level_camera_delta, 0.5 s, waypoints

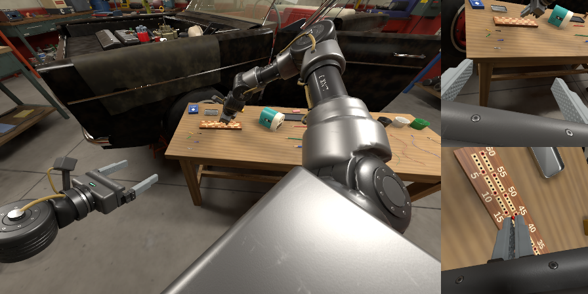R 12 493 673, -24 82 52, 31 -44 84, 4. L -236 353 235, 41 41 81, 90 -4 -44, 110. Camera 563, 0 73 68, 100 0 0

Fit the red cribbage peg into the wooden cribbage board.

R418518511470543552497 L500500500
